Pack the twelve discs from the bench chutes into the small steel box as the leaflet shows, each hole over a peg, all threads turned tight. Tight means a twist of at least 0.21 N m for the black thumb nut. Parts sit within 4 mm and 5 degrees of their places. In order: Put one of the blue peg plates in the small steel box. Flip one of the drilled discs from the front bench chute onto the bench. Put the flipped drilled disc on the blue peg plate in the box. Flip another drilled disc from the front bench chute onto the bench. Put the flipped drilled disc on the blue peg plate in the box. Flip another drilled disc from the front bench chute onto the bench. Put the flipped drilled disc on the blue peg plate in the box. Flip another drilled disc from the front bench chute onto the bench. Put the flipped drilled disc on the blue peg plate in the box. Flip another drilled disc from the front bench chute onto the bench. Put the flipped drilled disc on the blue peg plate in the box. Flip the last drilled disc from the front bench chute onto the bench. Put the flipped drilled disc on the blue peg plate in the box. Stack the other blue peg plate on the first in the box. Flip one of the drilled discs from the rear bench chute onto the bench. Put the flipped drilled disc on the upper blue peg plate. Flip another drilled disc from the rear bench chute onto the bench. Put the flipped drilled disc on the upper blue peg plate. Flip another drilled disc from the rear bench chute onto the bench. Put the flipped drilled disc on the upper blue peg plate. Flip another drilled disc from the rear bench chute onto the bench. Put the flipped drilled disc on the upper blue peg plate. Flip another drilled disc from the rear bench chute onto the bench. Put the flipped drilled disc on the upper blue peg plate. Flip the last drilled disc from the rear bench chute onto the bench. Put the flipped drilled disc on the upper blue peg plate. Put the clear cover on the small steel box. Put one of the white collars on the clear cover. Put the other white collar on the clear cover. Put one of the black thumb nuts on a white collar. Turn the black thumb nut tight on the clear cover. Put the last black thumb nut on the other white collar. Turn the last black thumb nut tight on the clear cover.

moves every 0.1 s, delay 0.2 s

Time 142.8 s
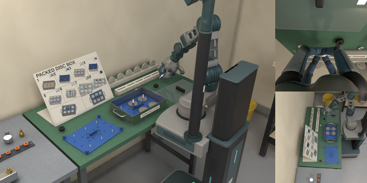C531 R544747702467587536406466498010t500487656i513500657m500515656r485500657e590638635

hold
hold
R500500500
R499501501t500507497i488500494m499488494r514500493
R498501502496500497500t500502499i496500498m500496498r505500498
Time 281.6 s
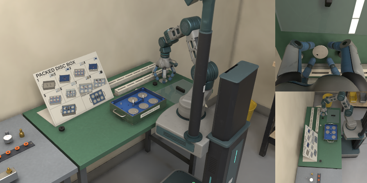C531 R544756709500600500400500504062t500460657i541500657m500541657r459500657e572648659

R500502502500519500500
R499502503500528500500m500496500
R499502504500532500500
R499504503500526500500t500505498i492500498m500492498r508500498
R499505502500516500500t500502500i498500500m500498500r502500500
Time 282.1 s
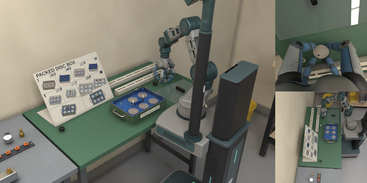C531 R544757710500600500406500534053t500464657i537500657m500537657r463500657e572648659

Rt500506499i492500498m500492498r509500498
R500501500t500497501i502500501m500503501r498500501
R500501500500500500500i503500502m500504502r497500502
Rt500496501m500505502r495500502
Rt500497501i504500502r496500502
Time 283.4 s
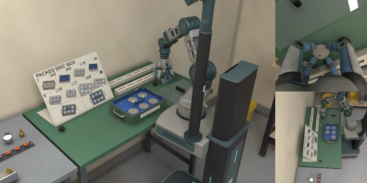C531 R543758711500600500415500553047t500466657i533500657m500533657r468500657e570648661

R500501500t500504499i494500499m500495499r505500499
Rt500504499i493500498m500494498r506500498
R500499500t500504499i492500498m500493498r508500498
R500490500i492500497m500492497r508500497
R500479499
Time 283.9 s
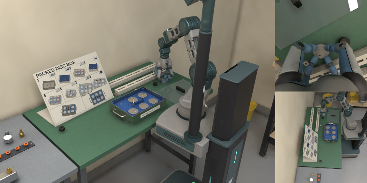C531 R543757711500600500415500553037t500472656i528500656m500528656r472500656e570648661

R496467494500498500500
R490461487500496500500e508489479
R480470474500493500500e504490477
R473483463499491500500e499491477
R468494457499489499500e495493479
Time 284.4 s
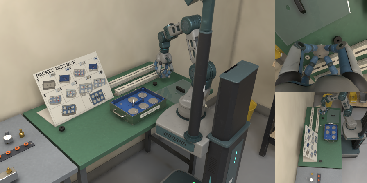C531 R540743707500600501413499549037t500472656i528500656m500527656r473500656e574643651

R467498456500488500500
R468499455500488500500
R467500455499488500500
R467500456499488500500
R467500456499488500500
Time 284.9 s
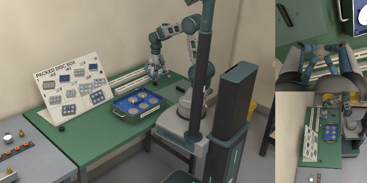C531 R524741684500600501405500531037t500472656i528500656m500527656r473500656e570640641

R468500456499488500500
R467500456499488500500
R467500456500488500500
R468500455500488500500
R468500455499488500500
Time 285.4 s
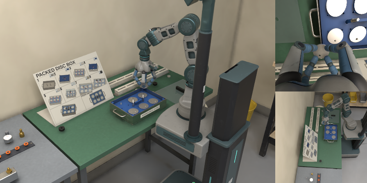C531 R508741663500600500401500511037t500472656i528500656m500527656r473500656e565639638

R467499456499488500500
R467499456499488501500
R468500456500489501500
R469500457500489500500
R472501462500490500500
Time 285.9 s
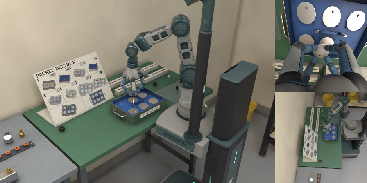C531 R489741637500600500401500487037t500472656i528500656m500527656r473500656e550639633

R479505473499493500500
R489508484499496501500
R496506494
R499502498500499501500
hold
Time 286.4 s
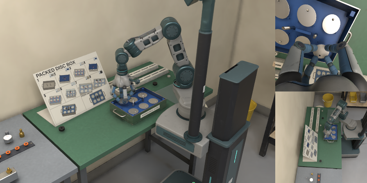C531 R479743623501600500403501475037t500472656i528500656m500527656r473500656e540641629

hold
hold
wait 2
R500500500500499499500
R500501500500497499500
R499503500499497499500
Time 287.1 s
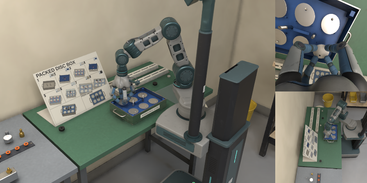C531 R478743622500600500404500473037t500472656i528500656m500527656r473500656e540641629

R500505500
R500505500e499504501
R500505500
R501505500
R500506500
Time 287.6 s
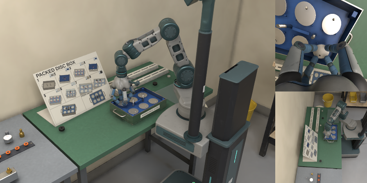C531 R478745622501600499404501471037t500472656i528500656m500527656r473500656e538642629

R500507500
R500505500
R500503500
hold
hold
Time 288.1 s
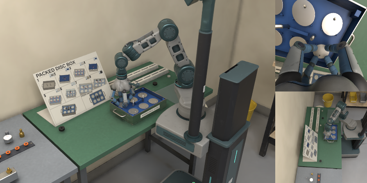C531 R478748622501600499404501471037t500472656i528500656m500527656r473500656e537643629

R500500500
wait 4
Rt500502499i494500498m500495498r505500498
Rt500498501i500500499m500501500r499500500
Rt500496501i504500501m500505501r495500501
Rt500495502i505500502m500506502r494500502
Ri505500502r494500502
R500499500i502500501r495500502
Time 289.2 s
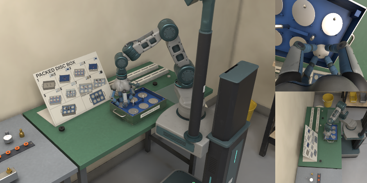C531 R478748622501600499404501471043t500468657i531500657m500531657r470500656e537643629

R500491500i501500500m500501500
R501481501r500500499
R509470506500501500500r501500500
R520464512500502500500
R533473520500504500500r501500500
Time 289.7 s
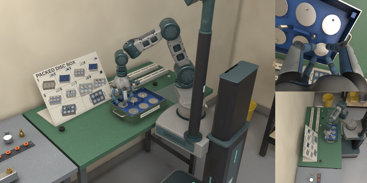C531 R480740623501600499404501471047t500467658i533500658m500533657r466500658e542641630

R543488526500505500500
R548497530500506500500
R549499531500506499500
R549500530501506499500
R549500530501506499500
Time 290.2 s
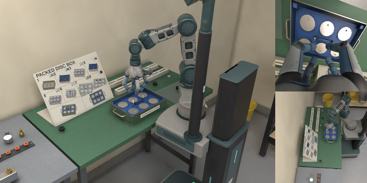C531 R501733636500600499402500480047t500467658i533500658m500533657r467500658e566637632

R549500530500506499500
R549500530500506499500
R549500530500506499500
R549499530500506500500
R549499530501506500500
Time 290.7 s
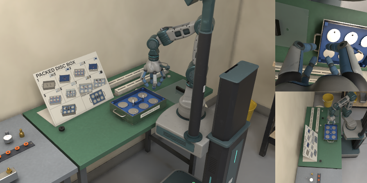C531 R527733652500600499400500491047t500467658i533500658m500533657r467500658e587637628

R549500530501506499500
R548500530500506499500
R548501530500507499500
R546504529501506499500
R542509526501505500500
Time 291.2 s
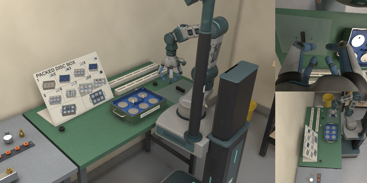C531 R551733666500600499400500501047t500467658i533500658m500533657r467500658e596637621

R531518519501504500500
R519526512501503499500
R508527506
R502523502
R500514500
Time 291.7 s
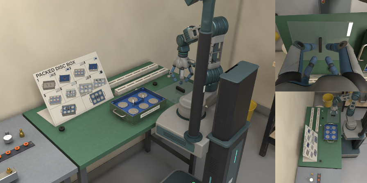C531 R568743677500600499400500508047t500467658i533500658m500533657r467500658e595637625

hold
hold
hold
hold
R500507500t500504500i497500500m500496500r504500500e503502505
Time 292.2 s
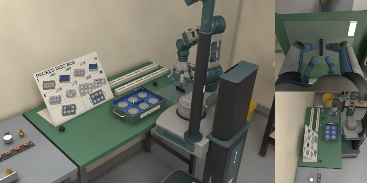C531 R568747677500600500400501508047t500467658i533500658m500533657r467500658e594637627

R500513500500501501500t500504499i495500499m500496499r505500499e502503510
R501516499t500503500i497500500m500497500r503500500
R500516500t500504499i495500499m500496499r505500499
R500515500t500501500i500500501m500500501r500500501
R500512499t500499500i501500500r499500500
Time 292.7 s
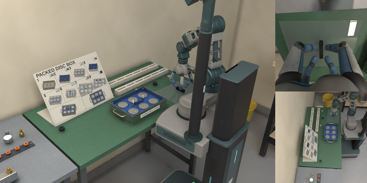C531 R568753677500600500400500509039t500471657i529500657m500529657r471500657e593638631

R500507499
Rt500499500
hold
hold
Rt500505500i495500500m500494499r505500500
hold
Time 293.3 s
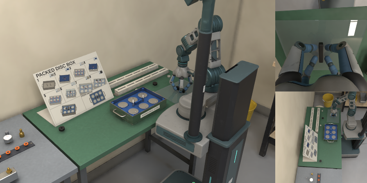C531 R568756677500600500400500509040t500471657i530500657m500530658r471500657e592639633

Rt500505500m500494500
Rt500505500i495500500m500496500r505500500
Rt500505500i495500500m500496500r505500500
Rt500505500i495500500m500495500r505500500
Rt500499500i495500500m500495500r505500500
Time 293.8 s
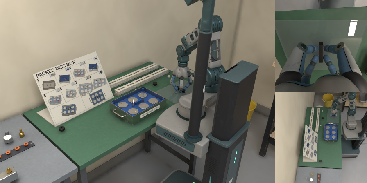C531 R568756677500600500400500509026t500478658i523500657m500523657r477500657e592639633

Rt500504498i494500497m500494497r506500497
Rt500512494i484500491m500484491r517500491
Rt500518490i476500485m500476485r525500485
R500494500t500514493i481500489m500481489r520500489
R500484500i482500490
R499470501t500512494m500482490
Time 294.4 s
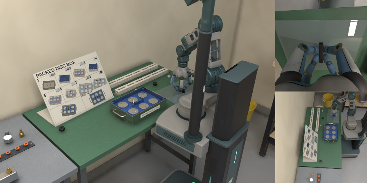C531 R568756677500600500400500509020t500481656i519500656m500519656r481500657e592639634

R499456500
R492451494t500514493i479500489m500479488r522500488
R480456485500499500500t500516492i477500487m500476486r524500486
R467470476t500518491i474500485m500474484r527500484
R459486470
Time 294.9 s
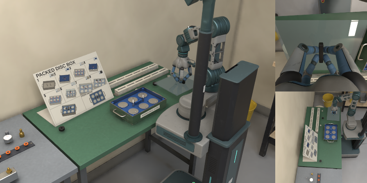C531 R566737675499600500400499509020t500481656i519500656m500519656r481500657e598637622

R455496467499499500500
R453499466i474500484
R453499466499499500500
R454499466
R454500466499499500500
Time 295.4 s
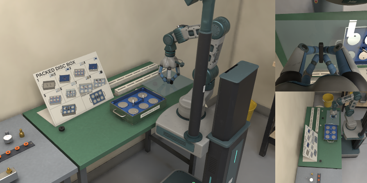C531 R544732659500600500400500508019t500481656i519500656m500519656r481500657e599637621

R454500465
R453499465500499501500e467498511
R454499466500498501500e463499507
R456499466e462502505
R455499468
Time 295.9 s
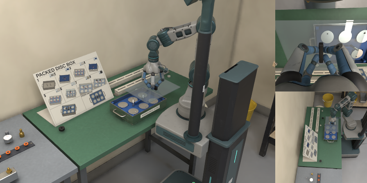C531 R517732639501600501400500506019t500481656i519500656m500519656r481500657e581637630

R463500473
R475501481
R486501490
R494500496
hold
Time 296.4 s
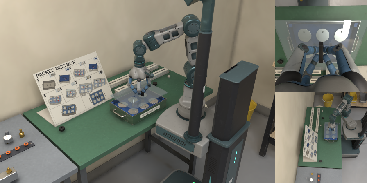C531 R501732627500600500400500505019t500481656i519500656m500519656r481500657e567638631

R501499500
hold
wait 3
R500500500500499500500
R501501499500499499500
R501502499
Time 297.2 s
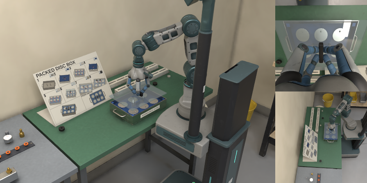C531 R500733627500600500400500505019t500481656i519500656m500519656r481500657e566638631

R500503499
R500504500t500517491i474499485r527499483
R500505500
R500505500
R501505500
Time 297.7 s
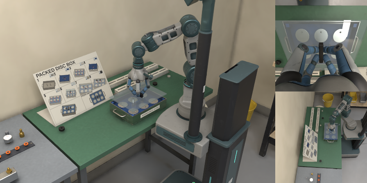C531 R500734627501600500400501504019t500481656i519500656m500519656r481500656e565638631

R500504500
R500504500
R500505500
R500505500
R500505500
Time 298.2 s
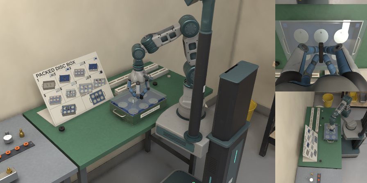C531 R500738627501600500400501504019t500481656i519500656m500519656r481500656e563639630

R500505500
R501505500
R500504500
R500502500i474499484r527499483
Ri474499484r527499483
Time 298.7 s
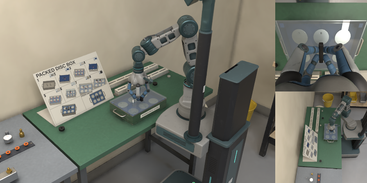C531 R500741627501600500400501504019t500481656i519500656m500519656r481500656e562639630

Ri474499484r527499483
Ri474499484r527499483
R500501500t500514493i479499488m500479488r522499487
Rt500505498i492500496m500492496r509500496
Rt500499500i501500500m500501500r499500500
Rt500497500i503500500m500503500r497500500
Rt500496500i504500500m500504500r496500500
Rt500492500i508500500m500508500r492500500
Rt500491501i509500501m500509501r491500501
Rt500495501i506500501m500506501r494500501
Rm500502501
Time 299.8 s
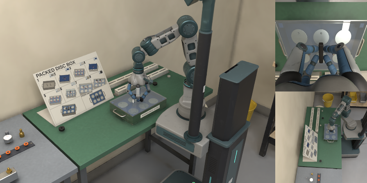C531 R500742627500600500400500504033t500473657i526500657m500526657r474500657e562639630

hold
R500499500
R500492500
R500483500
R500479500
R500480500
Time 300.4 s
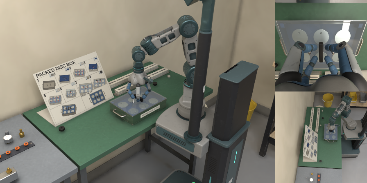C531 R500739627500600500400500504040t500470658i530500657m500530658r470500658e562639630

R500488500
hold
hold
R500500500
Rt500493502i511500503m500508502r488500503
Rt500473506i537500506m500527506r464500506
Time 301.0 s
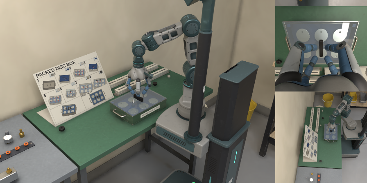C531 R500733627500600500400500504040t500470658i530500657m500530658r470500658e566638631

Rt500455504i566500498m500548504r435500497
Rt500452498i574500484m500554497r427500484
Rt500463494i553500481m500540494r446500481
Ri528500485r471500485
Ri514500490r486500490
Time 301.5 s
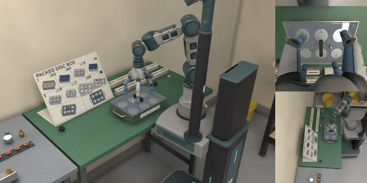C531 R500733627500600500400500504151t500415660i607500651m500585660r393500651e566638631

Ri510500492r491500493
R500500501t500504500i508500493m500496500r493500493
R499500509500494500500t500512500m500488500
R499500519500487500500i502500498
R499500532500479500500t500510499m500490499
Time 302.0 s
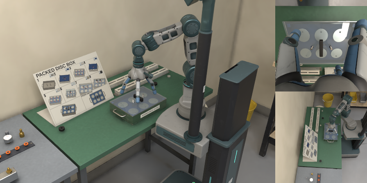C531 R500733627500600500400500503160t500410658i623500639m500591658r378500640e566638631

R498500543500472500500t500511499m500490499
R498500550500468500500t500511500m500489500
R498500553500466501500t500512500m500488500
R498500554500465501500t500513500m500488500
R498500554501464500500t500512500m500489500
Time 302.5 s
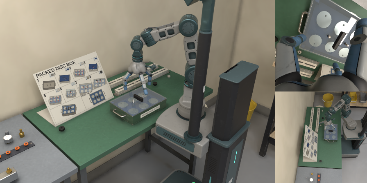C531 R500733647501600499409500458125t500429657i624500638m500573658r376500638e564638634

R497503553501465500500t500512500m500489500
R498507550501468501500t500512500m500488500
R499515539501475501500t500512500m500488500
R499523526501483501500t500512500m500488500e489512515
R498529513501491500500t500512500m500488500
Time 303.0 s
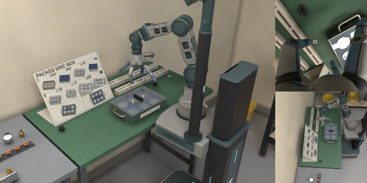C531 R499736676500600498454499411084t500451657i624500638m500554658r376500638e556643644

R499531505t500512500m500488500
R499528501t500512500m500487500
R500521500501500501500t500512500m500487500
R501512499t500512500m500487500
Rt500505500m500487500
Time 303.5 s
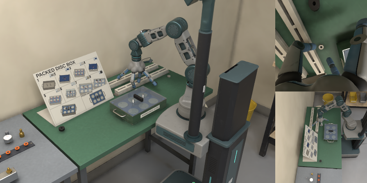C531 R498749680501600499462499408051t500468658i624500638m500537658r376500638e551647649

Rt500505500m500494500
Rm500494500
Rt500506498i499500501m500493497r501500500
Rt500501500i501500500m500497500r500500499
Rm500499500
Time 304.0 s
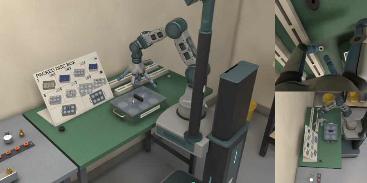C531 R498751680500600499462500408024t500479657i624500638m500522657r376500638e551648649

Rr499500499
R500501500
R500506501
R501512501r500500501
R501514500
R500512500501500500500
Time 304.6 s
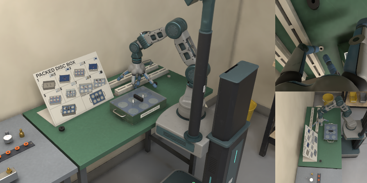C531 R498753680500600500462500408024t500479658i624500638m500521657r376500637e550648650

R500507500
R500503500
hold
hold
Rt500505500m500495500
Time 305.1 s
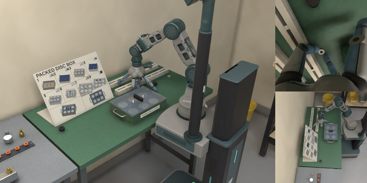C531 R499757680500600500462500408024t500479658i624500638m500521657r376500638e548649650

hold
Rt500506500m500495500
Rt500506500m500495500
Rt500506500m500495500
Rt500502498m500496498
Rt500504496i497500502m500492495r502500502
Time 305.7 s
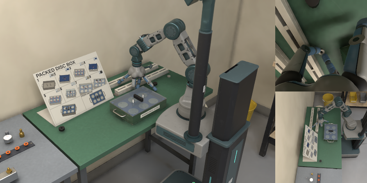C531 R499757680500600500462500408011t500486658i624500638m500516658r376500638e549649650

Rt500507496i496500504m500490495r504500503
R500499500i494500505m500491496r505500504
R500491500t500506498i493500505m500492496r506500505
R500480500t500507497i493500505m500490495r507500505
R500465500i493500505m500489495r507500505
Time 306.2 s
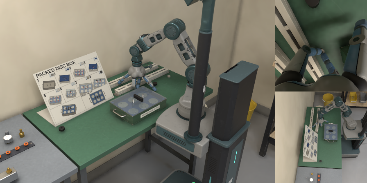C531 R499757680500600500462500408003t500489656i621500641m500512656r380500641e549649650

R500454497500499500500t500508496i494500504m500488494r507500505
R502454485500495500500t500509496i494500504m500486493r507500505
R505462470499490500500t500509495i493500504m500485491r507500505
R508477455499486499500t500510495i494500504m500484491r507500504
R510491447500483499500t500510494i494500504m500483490r507500504
